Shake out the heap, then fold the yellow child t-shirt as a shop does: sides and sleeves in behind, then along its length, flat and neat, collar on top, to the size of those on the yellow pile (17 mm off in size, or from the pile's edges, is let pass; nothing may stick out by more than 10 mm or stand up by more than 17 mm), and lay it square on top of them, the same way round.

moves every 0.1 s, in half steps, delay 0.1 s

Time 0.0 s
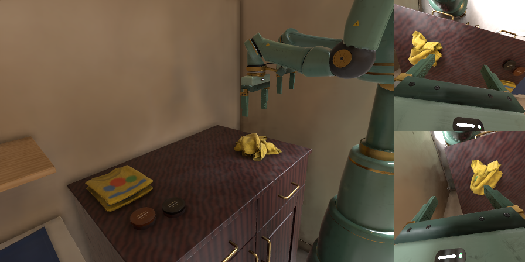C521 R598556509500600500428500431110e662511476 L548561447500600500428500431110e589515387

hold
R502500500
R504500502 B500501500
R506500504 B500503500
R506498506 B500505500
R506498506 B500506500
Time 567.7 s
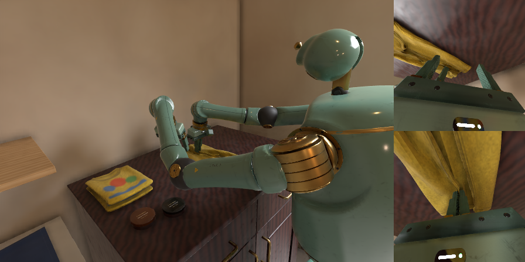C521 R492621498487598514428500431003e570576477 L472603469514593535407500536088e486588390

R494500490494500506500
R494500490496500506500
R492500490496500504500
R488500488
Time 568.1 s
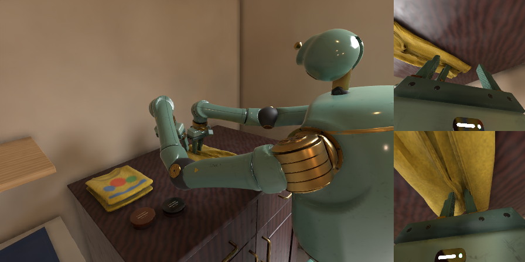C521 R491621496483598511428495431022e571578477 L472603469514593535407500536088e486588390

R486498486
R486498486500500502500
R488500486
R490498488
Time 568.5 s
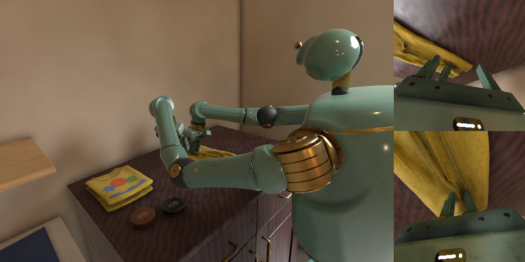C521 R488621494482598510428494431022e569575474 L471603469514593535407500536088e486588390

R496482494502496500500
R504468504504490500500
R510460512504488500500
R510464514504488498500
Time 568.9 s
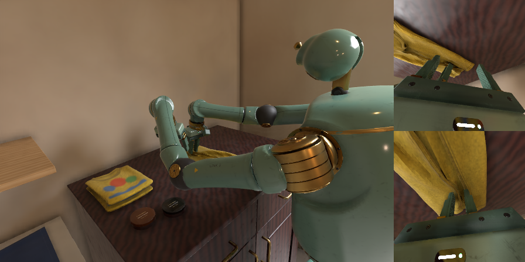C521 R487618493482598510430495428022e568574473 L471603469514593535407500536088e486588390

R506476506
hold
R502498500
hold
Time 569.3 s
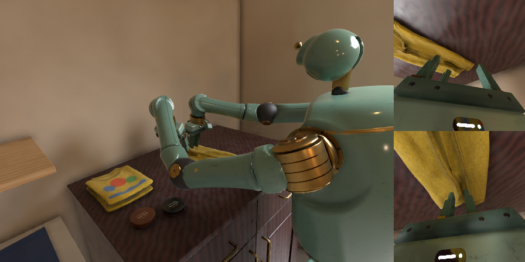C521 R488613495482598511434496425022e568572475 L472603469514593535407500536088e486588390

R502498502500498500540 L502498502
R506492506502486502540 L506496510498498502500
R512484514502472502540 L511496522496496502500
R518482518502464502537 L515496528496494502500
R518482518502464500500 L515496528496494502500
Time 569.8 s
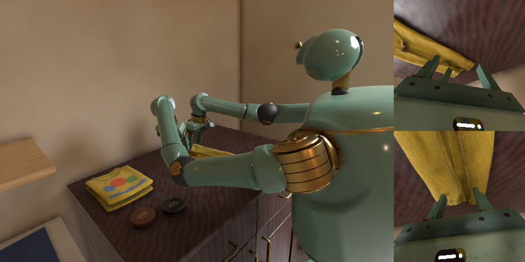C521 R489612496480598510442497419062e570573477 L472603471513593533406500535088e487586392

R516484514502464500500 L515496526496496502500
R516482514502464500500 L513494526494496502500
R516482516500464502500 L515494526494496502500
R516480518500464502500 L515496526496494502500
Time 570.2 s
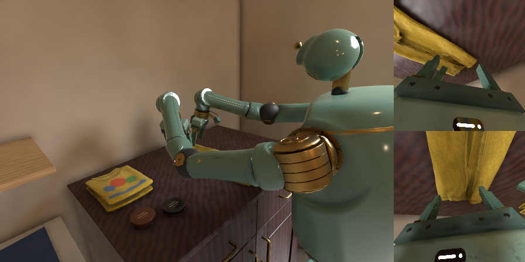C521 R493608499478597506465498406088e574574482 L475602477511595530405501531088e490583398

R516482516502464500500 L515496526496494502500
R516482516502464500500 L515494528496496502500
R518482516502464502500 L515494528496496502500
R518482518502464502500 L513496526494496502500
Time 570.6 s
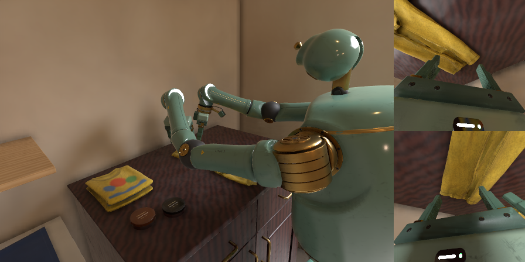C521 R496605503476597501491499400088e576573486 L478601482508596527404501528088e493578404

R518482516502464500500 L515496526494496502500
R516482514502466500500 L513494524496496502500
R510488508500480500500 L508496514498496502500
hold
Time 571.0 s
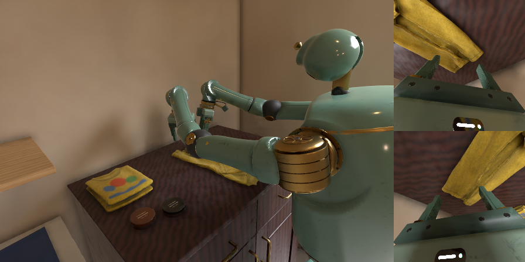C521 R500601507476597496518500402088e578572488 L481601488507597523403501525088e498573410

R500498498500500500500 L502500500
hold
hold
R490514512500512506460 L482512502506488498460
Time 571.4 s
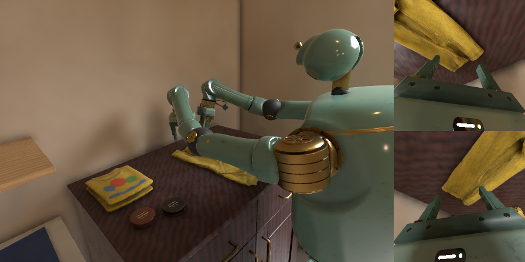C521 R500601507476597495521500402088e578572488 L481601489506597523403500524088e499572411

R479528525498524512460 L462526505514476496460
R473536531496530516460 L452536507516470496460
R473534531496532518500 L452534509516468496481
R475532531496532518500 L456532509516468496500
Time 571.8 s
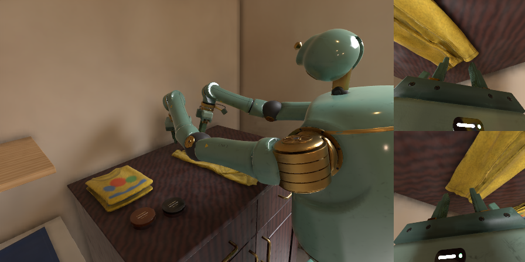C521 R496605511469595497507499400044e579574488 L475606490504595531401501511044e497576408

R477532531496530516500 L456532507516470498500
R482532520498522512500 L470530505514478498500
R490530512500516510500 L484528502510486500500
R494528506500512508500 L494526502508490500500
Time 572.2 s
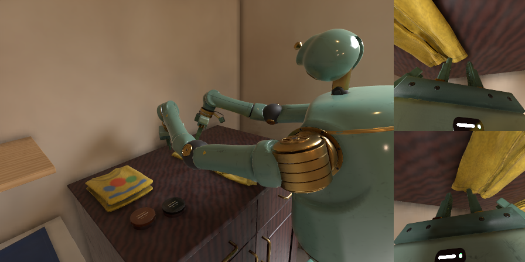C521 R491612517459591502487496401034e579577488 L466613491500591541401504490034e495581405

R498526506500510506500 L496526502506490500500
R498516504500506504500 L496516500
hold
hold
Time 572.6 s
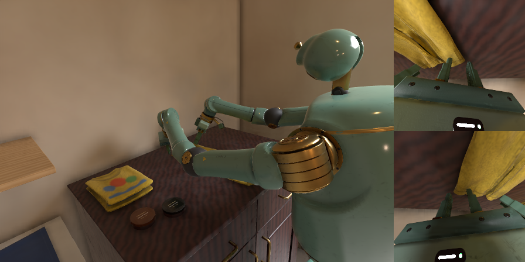C521 R491618518456590505481496402034e581582489 L465618492497590544401505484034e494586403

hold
R500506498 L502506500
R500512498 L500512500
R500516498 L500516498
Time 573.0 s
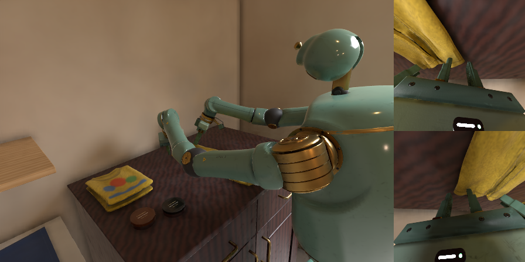C521 R490619518456589505481496402034e581582489 L465619492497590544401505484034e494586402

R502514498 L502514498
R502516498 L502514498
R502514500 L502514500
R500508500 L500510500
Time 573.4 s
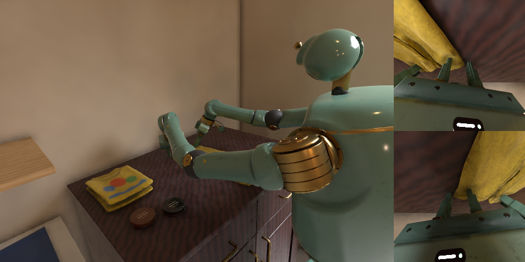C521 R491622518456589505481496402034e581584488 L465622492497590544401504484034e495587402

hold
hold
R500502498500500500497e504498504 L504502500500500500497
R500502494e504498504 L506502500
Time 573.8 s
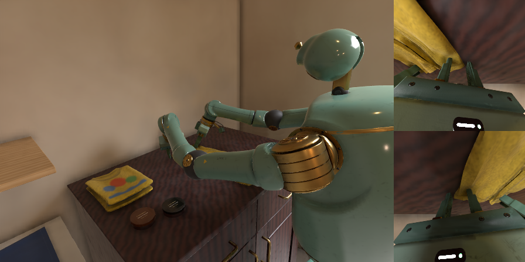C521 R490623518455589505481496402034e581584488 L465623492497589545401505484034e495588402

R500502492500500500497 L508502500500500500497
R500502492500500500497 L508502502
R500502494500500500497 L506502500500500500497
R498502494500500500497 L506502500
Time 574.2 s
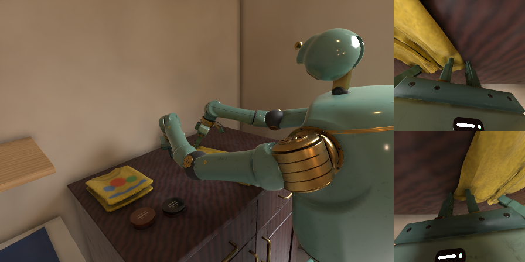C521 R490623517455589505481496402027e582584489 L466623492497589545401505484025e495588402

R498502494500500500497 L506502500500500500497
R500502492500500500497 L508502502
R500502492500500500497 L508502502498500500497
R500502494500500498497 L508502500
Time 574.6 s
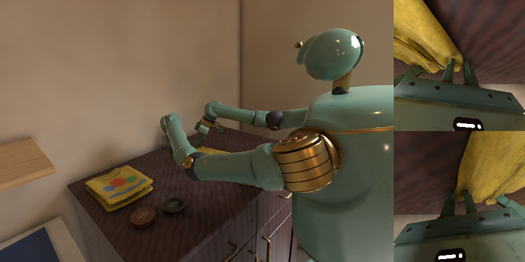C521 R490622516455589505481495402022e582585489 L467623492497589545401505484022e495589402

R500502494500500498497 L506502500500500500497
R500502494500500500497 L506502500
R500502496500500500497 L504502500500500500497
R500502498500500500497
